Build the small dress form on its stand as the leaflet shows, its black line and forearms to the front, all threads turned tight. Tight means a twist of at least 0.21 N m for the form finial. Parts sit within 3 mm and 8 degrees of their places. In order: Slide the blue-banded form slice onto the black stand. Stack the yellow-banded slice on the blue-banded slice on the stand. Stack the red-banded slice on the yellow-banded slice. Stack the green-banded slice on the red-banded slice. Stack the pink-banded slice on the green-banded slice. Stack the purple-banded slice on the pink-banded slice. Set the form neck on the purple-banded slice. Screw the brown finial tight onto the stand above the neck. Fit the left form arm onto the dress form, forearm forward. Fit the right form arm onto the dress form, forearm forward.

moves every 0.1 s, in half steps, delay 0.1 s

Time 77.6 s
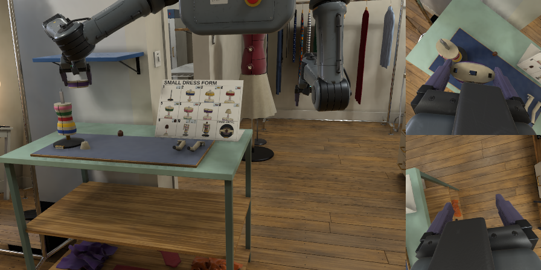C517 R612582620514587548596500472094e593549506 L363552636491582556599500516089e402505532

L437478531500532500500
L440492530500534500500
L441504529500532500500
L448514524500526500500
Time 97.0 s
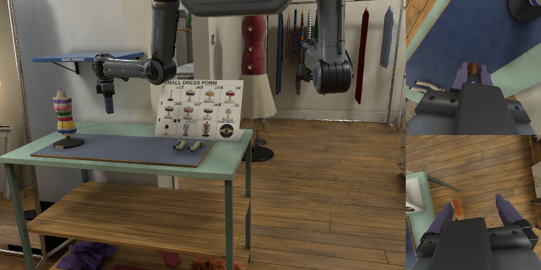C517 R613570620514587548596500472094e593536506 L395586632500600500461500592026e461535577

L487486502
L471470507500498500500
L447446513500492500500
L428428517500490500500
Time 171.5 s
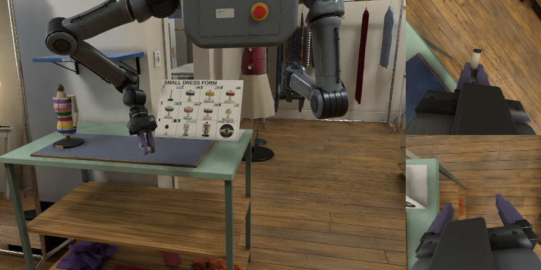C517 R591592636504587550600499493094e597558520 L450606550528584453412501452015e388502546

hold
hold
hold
hold
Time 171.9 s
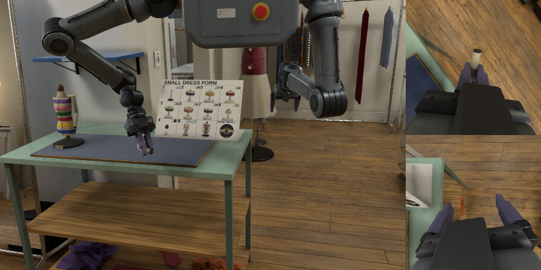C517 R589592638503587550600500496094e597558522 L449606548529584453414501449015e387502542

hold
L493496510504500502500
L480492524508500504500
L462486542513502508500
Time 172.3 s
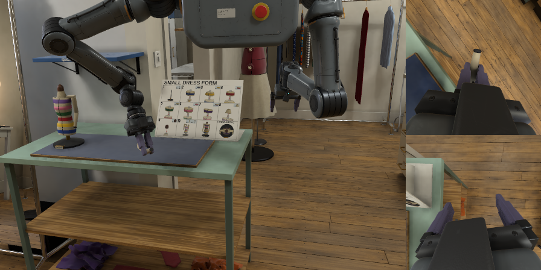C517 R589592638503587550600500496094e597558522 L449606549528584454414501449015e387501542

L446480558517504510500
L434474569521504512500
L426472572523504515500
L425468574525506514500
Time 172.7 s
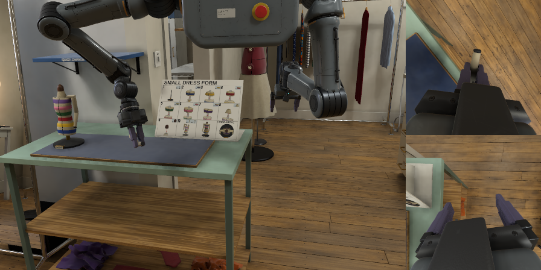C517 R588592638502587550600500496094e597558522 L438602561521591465413501451015e384487549

L426466572524506513500
L424464569525508511500
L422462566527508513500
L421458564527508513500
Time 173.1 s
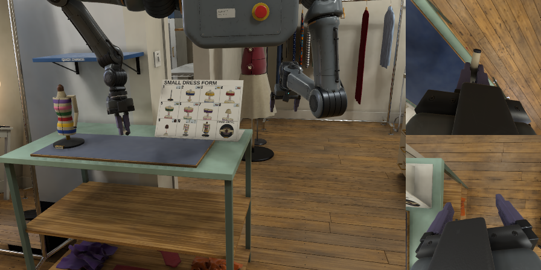C517 R588592638502587550600500496094e597558522 L421594578510598482410501456015e386461565

L422456563525510511500
L420454560525512511500
L417454559525512511500
L418452557525512511500
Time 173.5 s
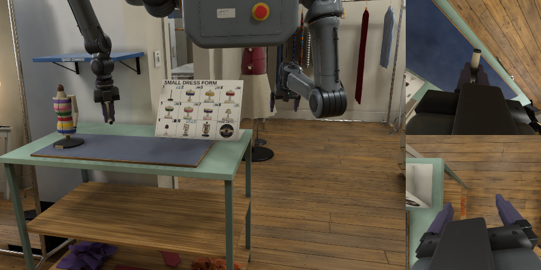C517 R588592638502587550600500496094e597558522 L404584592501600502407501464015e391444566

L418448554527512510500
L415446553529514509500
L416444551527516507500
L415440549527516507500
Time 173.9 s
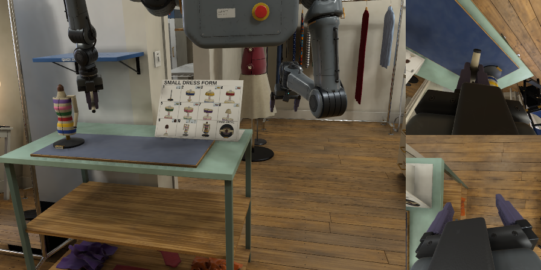C517 R588592638502587550600500496094e597558522 L385573605495597522404501473015e395434562

L415438546527516507500e506484478
L414436545528516505500e502492479
L413436543528518505500
L412434539528520505500
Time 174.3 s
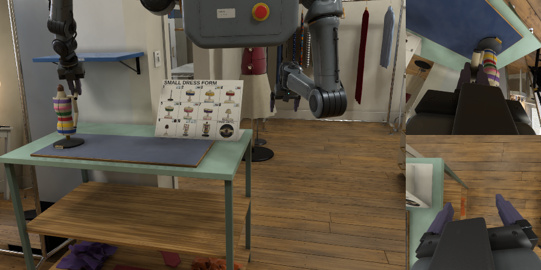C517 R588592638502587550600500496094e597558522 L366559616495590543401501486015e396431556

L414430537528520502500
L412428536530520501500
L410426533530520501500
L409424531529522499500
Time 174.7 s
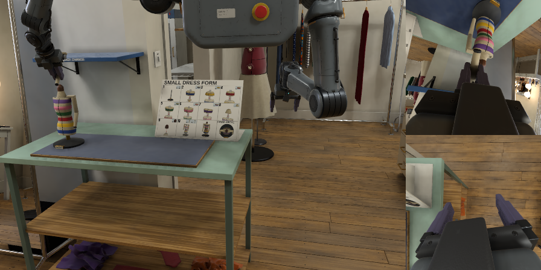C517 R588592638502587550600500496094e597558522 L347543624502579562400501502015e393435550

L411422530528522497500
L416426523526520499500
L425432519523520498500
L446450514518514497500
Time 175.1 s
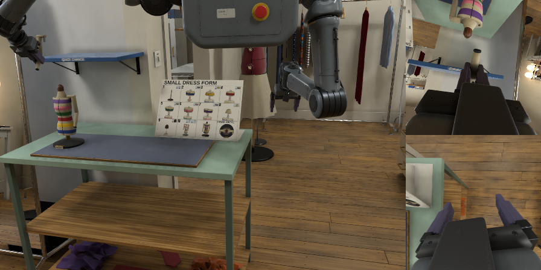C517 R588592638502587550600500496094e597558522 L325524631516563576402500521015e384459546

L465468510512508496500
L482484506506504498500
hold
hold
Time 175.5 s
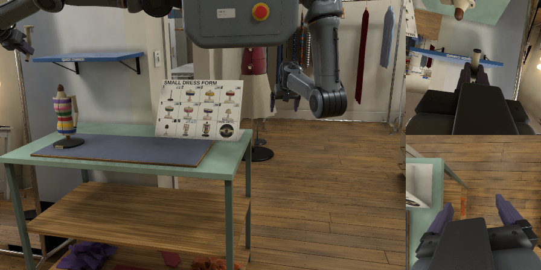C517 R588592638502587550600500496094e597558522 L319518633523557579404500527015e383469550

hold
R500502500 L500502500
R500508500e500506500 L500508500e501502494
R500516500e500516500 L500516500e501510494
R500524500e500526500 L500524500e500524497
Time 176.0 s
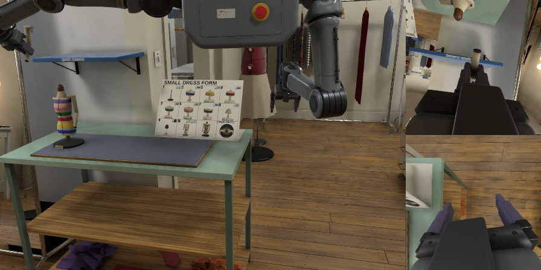C517 R588593638502587550600500496094e597559522 L319519633522557579404500527015e383469549

R500532500e500534500 L500532500e500534500
R500540500e500540500 L500540500e500540500
R500546500e499542498 L500546500e500546500
R500550500e496542498 L500550500e500548500
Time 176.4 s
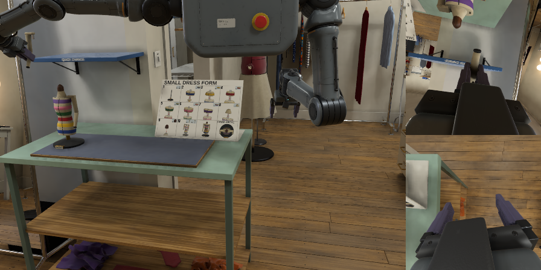C517 R588600638502587550600500496094e597566522 L319526633522557579404500527015e383476549

R500548500e496542498 L500548500e500546500
R500542500e500540500 L500542500e500542500
R500540500e500540500 L500540500e500540500
R500540500e500540500 L500540500e500540500
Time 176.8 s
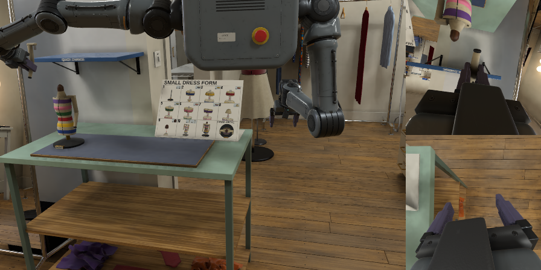C517 R588610638502587550600500496094e596575522 L319537633522557579404500527015e383487549

R500542500e500540500 L500540500e500542500
R500540500e502540499 L500538500e500540500
R500540500e500540500 L500540500e500540500
R500540500e500540500 L500540500e499540498
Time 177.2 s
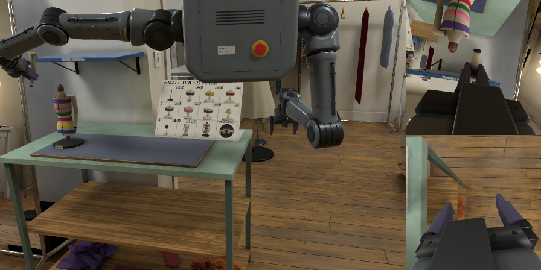C517 R588620638502587550600500496094e596584522 L319546633522557579404500527015e383496549

R500538500e500540500 L498538501e499538498
R500538500e500540500 L500538500e500540500
R500538500e500540500 L500538500e500540500
R500540500e500540500 L500540500e500540500
